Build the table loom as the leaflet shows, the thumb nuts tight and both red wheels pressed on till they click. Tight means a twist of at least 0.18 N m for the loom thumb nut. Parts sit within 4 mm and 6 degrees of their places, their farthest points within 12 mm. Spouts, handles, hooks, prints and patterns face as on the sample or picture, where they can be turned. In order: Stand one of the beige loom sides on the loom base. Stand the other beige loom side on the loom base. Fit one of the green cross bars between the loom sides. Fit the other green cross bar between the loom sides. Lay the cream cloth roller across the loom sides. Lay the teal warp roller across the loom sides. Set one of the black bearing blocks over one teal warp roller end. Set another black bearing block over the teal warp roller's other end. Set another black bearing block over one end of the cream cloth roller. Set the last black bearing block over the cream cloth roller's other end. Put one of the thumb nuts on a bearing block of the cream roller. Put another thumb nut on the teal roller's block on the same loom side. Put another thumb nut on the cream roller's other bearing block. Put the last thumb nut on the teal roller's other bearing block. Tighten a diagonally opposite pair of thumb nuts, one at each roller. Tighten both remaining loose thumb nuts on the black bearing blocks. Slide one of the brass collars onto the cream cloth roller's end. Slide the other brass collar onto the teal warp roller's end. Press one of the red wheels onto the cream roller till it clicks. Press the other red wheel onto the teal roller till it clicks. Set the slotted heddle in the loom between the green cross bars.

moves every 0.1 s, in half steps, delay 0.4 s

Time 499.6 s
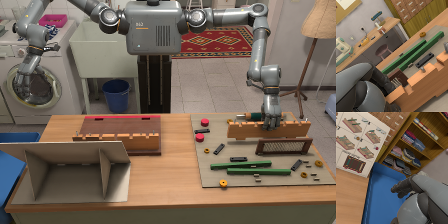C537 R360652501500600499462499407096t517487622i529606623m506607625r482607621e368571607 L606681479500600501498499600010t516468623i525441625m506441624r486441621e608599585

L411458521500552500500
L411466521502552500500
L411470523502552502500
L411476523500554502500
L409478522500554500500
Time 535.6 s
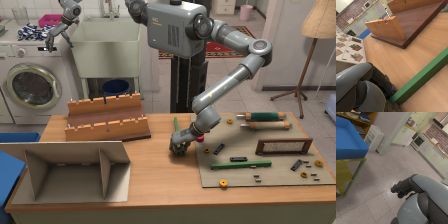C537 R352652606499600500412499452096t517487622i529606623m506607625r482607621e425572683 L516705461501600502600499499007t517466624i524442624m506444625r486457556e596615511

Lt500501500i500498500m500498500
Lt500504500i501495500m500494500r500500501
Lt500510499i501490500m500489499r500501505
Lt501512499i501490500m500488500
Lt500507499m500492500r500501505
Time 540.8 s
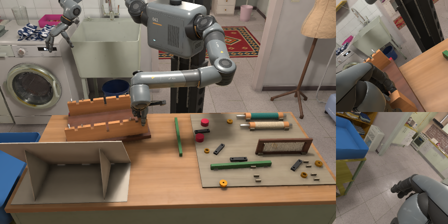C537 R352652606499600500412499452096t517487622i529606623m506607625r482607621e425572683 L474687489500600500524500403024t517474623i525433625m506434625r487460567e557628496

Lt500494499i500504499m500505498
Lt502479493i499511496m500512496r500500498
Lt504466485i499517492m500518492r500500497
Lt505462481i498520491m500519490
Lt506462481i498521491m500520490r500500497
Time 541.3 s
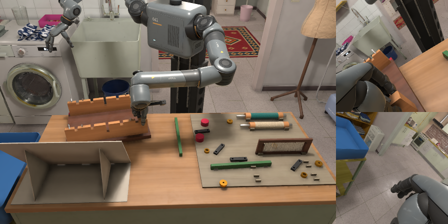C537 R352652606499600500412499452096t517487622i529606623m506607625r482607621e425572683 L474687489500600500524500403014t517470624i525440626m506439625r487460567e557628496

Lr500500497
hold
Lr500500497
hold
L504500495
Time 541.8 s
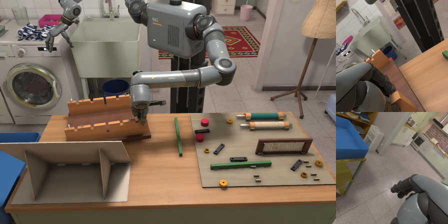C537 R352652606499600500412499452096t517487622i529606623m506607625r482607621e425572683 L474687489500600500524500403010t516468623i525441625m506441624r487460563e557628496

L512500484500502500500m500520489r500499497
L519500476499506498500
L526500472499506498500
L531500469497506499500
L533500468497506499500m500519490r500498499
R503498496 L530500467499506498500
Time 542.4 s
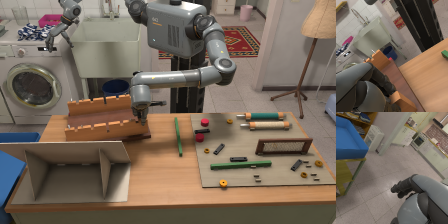C537 R352652606499600500412499452096t517487622i529606623m506607625r482607621e425572683 L475687488499600501523501403010t516468623i525441625m506441625r487459559e557628496

L528500468499506498500
R502500499 L525500468497506499500e503488498
L527500467497506499500
R503498501 L530502467497506499500
L529500470497506499500
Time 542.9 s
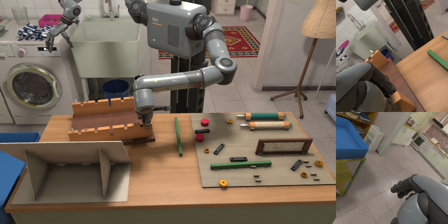C537 R352652606499600500412499452096t517487622i529606623m506607625r482607621e425572683 L481687481500600501517501401010t517468623i525441625m506442624r486457556e558628496

L528500468497506499500
L528502468497506499500
L528502468497506499500
L527500471499506498500
R503498498 L521500477499504498500
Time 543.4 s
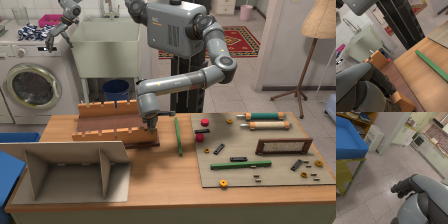C537 R352652606499600500412499452096t517487622i529606623m506607625r482607621e425572683 L487687474499600501511501401010t517468623i525441625m506442624r486457556e558626496

L513502486
hold
hold
hold
hold
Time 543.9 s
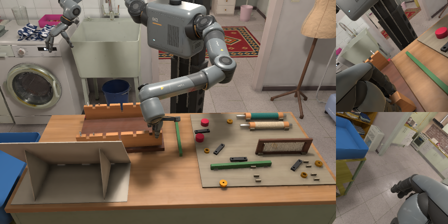C537 R352652606499600500412499452096t517487622i529606623m506607625r482607621e425572683 L492687468499600502507502400010t517468623i525441625m506442624r486457556e557626496

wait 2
L504502500
L504504503
L502506503
L502508503
L502510503
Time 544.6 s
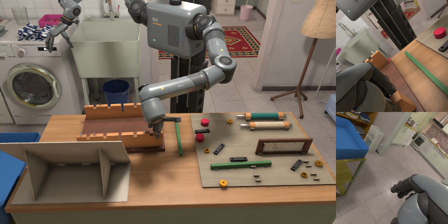C537 R352652606499600500412499452096t517487622i529606623m506607625r482607621e425572683 L492687467500600501506501400010t517468623i525441625m506442624r486457556e557626496

L503512501
hold
hold
L503506501t502479493i499511496m500510496
L503502501t500499500i500501500m500501500
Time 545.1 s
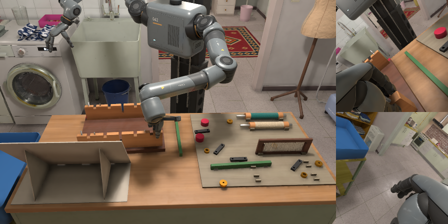C537 R352652606499600500412499452096t517487622i529606623m506607625r482607621e425572683 L492687468500600500506500400010t517468623i525442625m506442624r486457556e558626496

Lt500501500i500499500m500499500
L502500499t500501500i500498500m500498500
L502498499t500501500i500498500m500498500
L500492500t500502500i500497500m500497500
L501474502t500507499i501491499m500492499r500502504
L501454502m500492500r500501505
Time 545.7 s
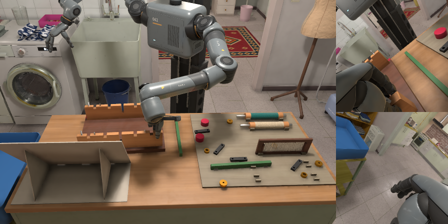C537 R352652606499600500412499452096t517487622i529606623m506607625r482607621e425572683 L492687468500600500506500400014t517471624i525440625m506441625r486457556e558626496

L504444503498496501500t500503500r500501505e513472495
L507444505500488500500i500498500r500501506e524468498
L513462511500474500500t500498500
L519484514500462500500r500501504
L526498518502454499500
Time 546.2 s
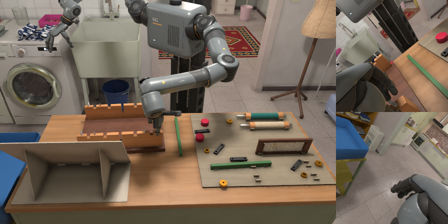C537 R352652606499600500412499452096t517487622i529606623m506607625r482607621e425572683 L492680468500600500507500400029t516477623i525432624m506433624r487458560e559624495

L527502519503450501500r500501502
L525506520501448502500
L523508521500450500500
L525512520500450500500
L525514520500450500500
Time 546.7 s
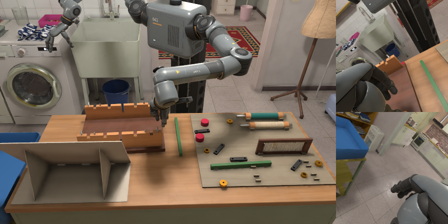C537 R352652606499600500412499452096t517487622i529606623m506607625r482607621e425572683 L497673472500600500538500408028t517475623i526431624m506431625r487459566e571618498

L525516520501450502500
L525520520501450502500
L524524519500450500500
L524526519500450500500
L525530520500450500500
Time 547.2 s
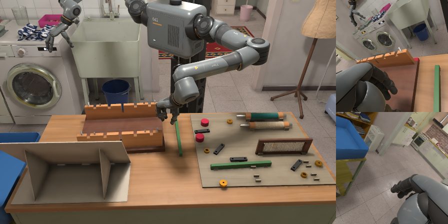C537 R352652606499600500412499452096t517487622i529606623m506607625r482607621e425572683 L504676478500600500577499437028t517475623i526431624m506431625r487460567e590611506

L525536520500450500500
L523546517500454500500
L521552513500458500500
L513548511499472503500
L506538506499486503500
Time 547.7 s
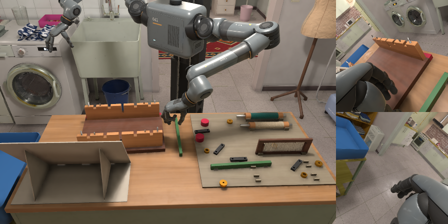C537 R352652606499600500412499452096t517487622i529606623m506607625r482607621e425572683 L511683484501600500598499480028t517475623i526431624m506431625r487460567e601598517

L501522502500494500500
hold
L500500500
hold
L500504500
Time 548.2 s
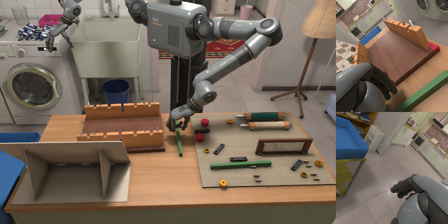C537 R352652606499600500412499452096t517487622i529606623m506607625r482607621e425572683 L515695487500600501600500507028t517475623i526431624m506431625r487460567e603596520

L500518500
L500534500
L500540500
L502536499
L500520500
hold
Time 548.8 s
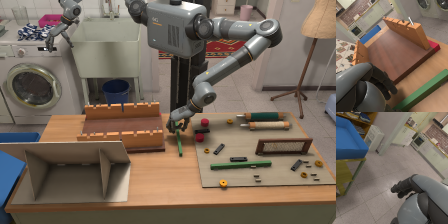C537 R352652606499600500412499452096t517487622i529606623m506607625r482607621e425572683 L515697487500600500600500508028t517475623i526431624m506431625r487460567e603598519

hold
Lt500498500i500502500m500503500
Lt500496500i500504500m500505500
Li500504500m500505500
Lt500496500i500504500m500505500
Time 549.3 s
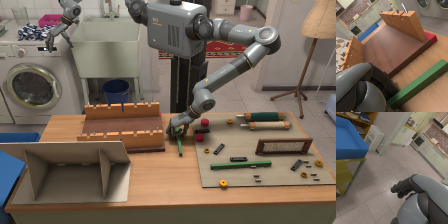C537 R352652606499600500412499452096t517487622i529606623m506607625r482607621e425572683 L514704487500600500600500508028t517475623i526431624m506431625r487460567e603604518

Lt500497500i500504500m500505500
Lt500497500i500504500m500505500
Lt500497500i500504500m500505500
Lt500497500i500505500m500505500
Lt500496500i500505500m500506500
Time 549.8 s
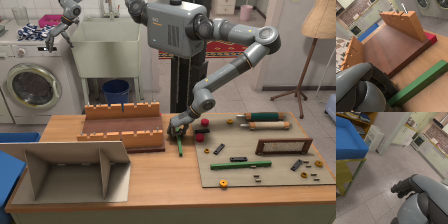C537 R352652606499600500412499452096t517487622i529606623m506607625r482607621e425572683 L515704487500600500600500508018t517471623i525435624m506437625r487460567e603604518

Lt500501500i500505500m500500499
Li500505500m500499499
Lt501495499i500502499m500504498
Lt502483496i500505498m500509497r500499498
Lt503474491i499509496m500513495r500500497
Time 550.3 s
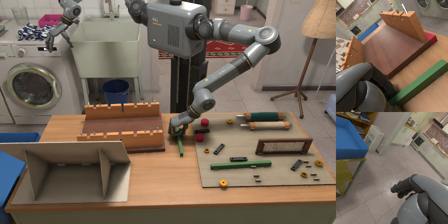C537 R352652606499600500412499452096t517487622i529606623m506607625r482607621e425572683 L515704487500600500600500508010t517469624i524442625m506443626r487460567e603603518

Lt503472489i499512495m500513493
Lm500514493r500500497
Lt503474490r500500497
Lr500500497
Lr500500497
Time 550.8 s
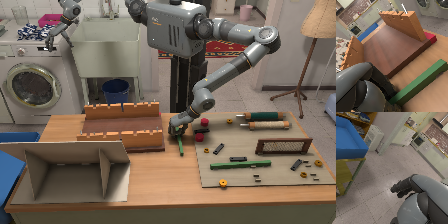C537 R352652606499600500412499452096t517487622i529606623m506607625r482607621e425572683 L515704487500600500600500508007t517467624i524443625m506444625r487460565e603603518

L500498500
L500480500r500499497
L496454500
L480424502
L462404505500502500500m500514493r500499498
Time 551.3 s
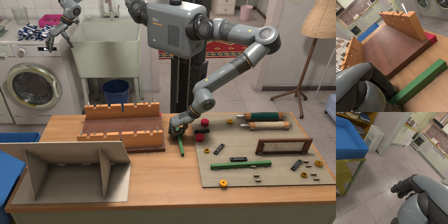C537 R352652606499600500412499452096t517487622i529606623m506607625r482607621e425572683 L515704487500600500600500508007t517467623i524443624m506444625r487460560e603603518

L446404509500502500500
L431410508
L420420508
L414430509501502502500e475534463
L405444509
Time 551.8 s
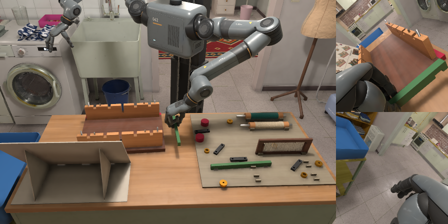C537 R352652606499600500412499452096t517487622i529606623m506607625r482607621e425572683 L509686487500600500600500507007t517467623i524443624m506444625r487458557e603595520

L398456511499500503500
L404478512
L414502509
L433528507
L455546505499502503500
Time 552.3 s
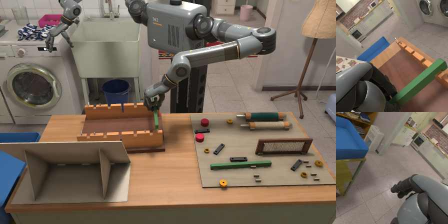C537 R352652606499600500412499452096t517487622i529606623m506607625r482607621e425572683 L485667490500600500600500506007t517467623i524443624m506444625r487458557e597602512

L477548504
L492540502
L500522500
hold
hold
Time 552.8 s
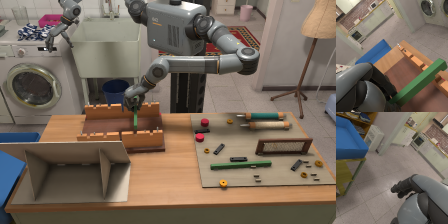C537 R352652606499600500412499452096t517487622i529606623m506607625r482607621e425572683 L466673492499600500600501505007t517467623i524443624m506444625r487458557e581619501

hold
L500500500
L500504500499500498500
L500508500497500499500
L500510500
L501510502m500515492r500499500
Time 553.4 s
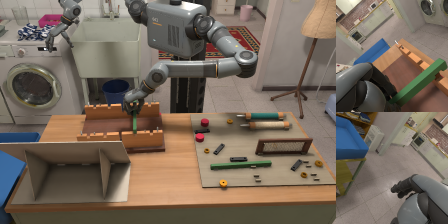C537 R352652606499600500412499452096t517487622i529606623m506607625r482607621e425572683 L466677492498600500600502505007t517467623i524443624m506444625r487458557e580622501

L502508499499500498500
L500506500
L500506500
L500508500
L500508500
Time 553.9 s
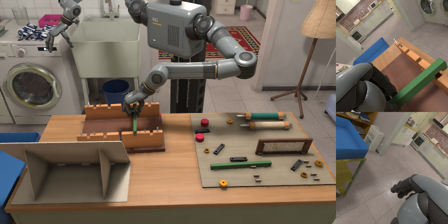C537 R352652606499600500412499452096t517487622i529606623m506607625r482607621e425572683 L466679492499600499600501505007t517467623i524443624m506445625r486458556e579623501

L500508500
L501510502
L501510502
L500508500
L500508500
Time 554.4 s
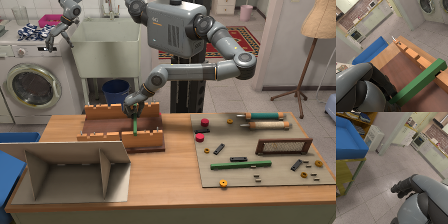C537 R352652606499600500412499452096t517487622i529606623m506607625r482607621e425572683 L466681492499600498600501505007t517467623i524444624m506445625r486457556e579624502

L500510500
L500510500
L500510500
L502508499
hold
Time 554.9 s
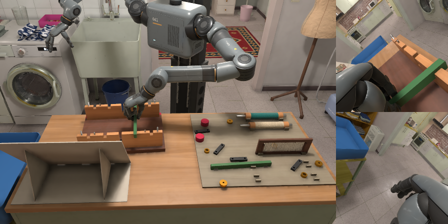C537 R352652606499600500412499452096t517487622i529606623m506607625r482607621e425572683 L466684492499600498600501505007t517467623i524444624m506445625r486457556e579626502

hold
L500504500
hold
L500500500
hold
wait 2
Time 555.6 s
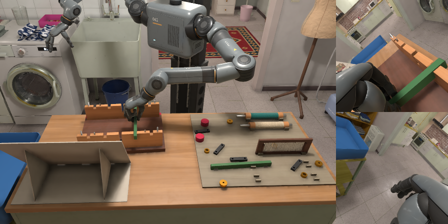C537 R352652606499600500412499452096t517487622i529606623m506607625r482607621e425572683 L466686492499600498600501505007t517467623i524444624m506445625r486457556e579627502

hold
L500500500
Lt502475490m500516491
hold
Lt502476491i499511496m500515492
Lt501488496i500505498m500507496
L502502499t501500500i500499500m500500501
L502504499t500501500m500499500
Lt500501500i500498500m500498500
Lt500502500i500498500m500498499
Lt500503500i500497500m500497500
Lt500508500i501491500m500488500r500501504
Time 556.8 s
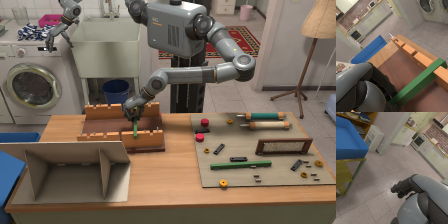C537 R352652606499600500412499452096t517487622i529606623m506607625r482607621e425572683 L466686492499600498600501505009t517469624i524442625m506444625r486457556e579627502

Lt500506500i501491500r500502506
Lt500504500r500503507
Lm500497500r500501506
hold
Lt500499500i500499500r500500503
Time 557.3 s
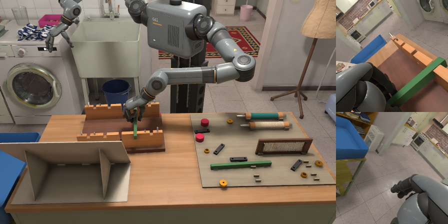C537 R352652606499600500412499452096t517487622i529606623m506607625r482607621e425572683 L466686492499600498600501505021t517474624i525436625m506436625r487458558e579627502

Lt500499500
L501498502
L501496502
L500494500
L500482500
L502462499500498500500
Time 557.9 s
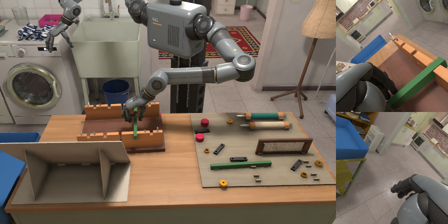C537 R352652606499600500412499452096t517487622i529606623m506607625r482607621e425572683 L466686492499600498600501505029t517476624i526431625m506430625r487460566e579627502

L519450489500490500500
L546448477500478500500
L573456462500466500500
L594466450501456502500
L604476444501452502500
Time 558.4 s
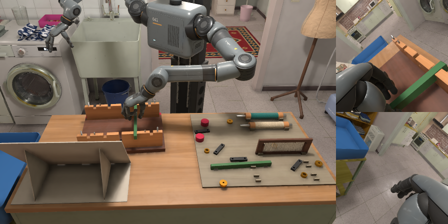C537 R352652606499600500412499452096t517487622i529606623m506607625r482607621e425572683 L466681492499600498600501506029t517475624i526431625m506430625r487460567e579625502

L607484441502450499500
L607490441502448499500
L605496442500448500500
L605500442500450500500
L607504441502450499500
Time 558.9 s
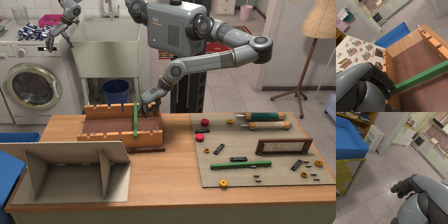C537 R352652606499600500412499452096t517487622i529606623m506607625r482607621e425572683 L487671481499600498592502539028t517475624i526431625m506430625r487460567e596608511

L607510441502448499500
L608516440500448500500
L607520441500450500500
L605526442502450499500
L601534444502450499500
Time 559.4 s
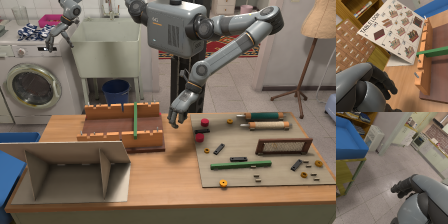C537 R352652606499600500412499452096t517487622i529606623m506607625r482607621e425572683 L516669465500600499563501578028t517475624i526431625m506430625r487460567e603584525

L598544446500452500500
L589556451500456500500
L574568461500464500500
L550566475499476498500
L523554487499488498500
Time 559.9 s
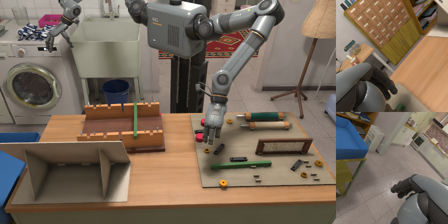C537 R352652606499600500412499452096t517487622i529606623m506607625r482607621e425572683 L545676449500600500519500598028t517475624i526431625m506430625r487460567e603579528

L506532494
L502512499
hold
hold
L498502501
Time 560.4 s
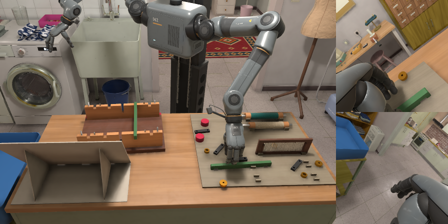C537 R353652606499600500412499452096t517487622i529606623m506607625r482607621e425572683 L562692439500600501491500600028t517475624i526431625m506430625r487460567e605591523

L498518501501500502500
L500534500
L500540500
L500536500
L500520500
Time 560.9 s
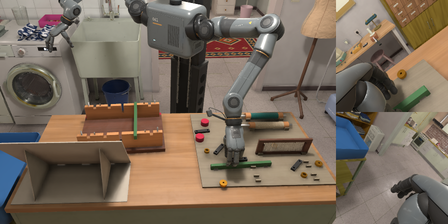C537 R352652606499600500412499452096t517487622i529606623m506607625r482607621e425572683 L563694439501600500491500600028t517475624i526431625m506430625r487460567e605593523

L498506501
hold
hold
Lt500497500i500503500m500504500
Lt500495500i500505500m500506500
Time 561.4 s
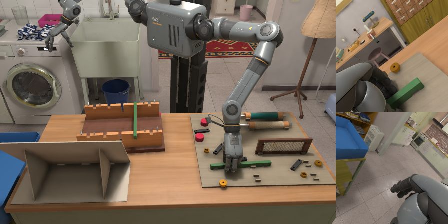C537 R352652606499600500412499452096t517487622i529606623m506607625r482607621e425572683 L563702439500600501491499600028t517475624i526431625m506430625r487460567e605600521

Lt500495500
Lt500495500i500505500m500506500
Lt500495500i500505500m500506500
Lt500495500i500505500m500506500
Lt500495500i500505500m500506500
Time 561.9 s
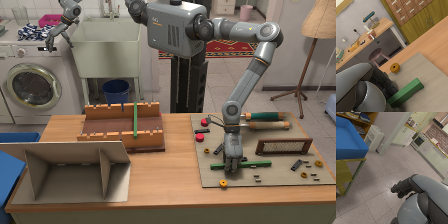C537 R352652606499600500412499452096t517487622i529606623m506607625r482607621e425572683 L562702439500600501491499600022t517472624i525434625m506435625r487460567e605600521

Lt500500499i500505500m500501499
Li499505500
Lt500493498i500502499m500505498
Lt502482495i500506497m500509497r500500498
Lt503473491i499509496m500513495r500500497
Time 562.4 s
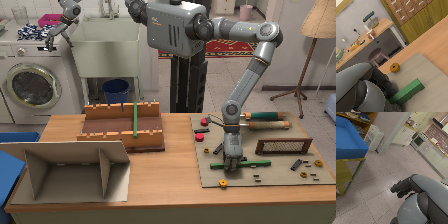C537 R352652606499600500412499452096t517487622i529606623m506607625r482607621e425572683 L562702439500600501491499600010t517467624i525441625m506441626r487460567e605600521

Lt504472489i499512495m500513493
Lm500514493r500500497
Lt503474490r500500497
hold
Lr500500497
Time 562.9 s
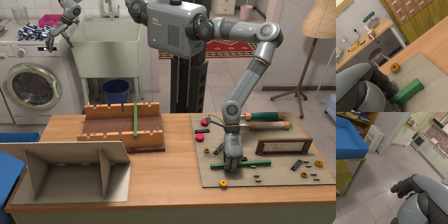C537 R352652606499600500412499452096t517487622i529606623m506607625r482607621e425572683 L562702439500600501491499600007t517465623i525442625m506442625r487460564e605600521

L500496500
L497476502
L488452507500504500500r500499498
L463436520500514500500
L436428533500522500500
L416432542500530500500r500499498
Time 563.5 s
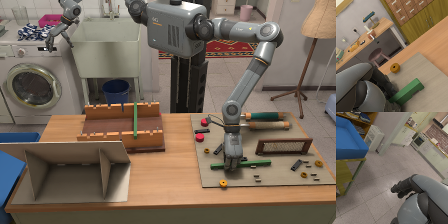C537 R352652606499600500412499452096t517487622i529606623m506607625r482607621e425572683 L562702439500600501491499600007t517465624i524442624m506442625r487460560e605600521

L405442548500534500500
L399454549500536500500
L397462550500536500500
L395466554501538502500
L395470554501538502500
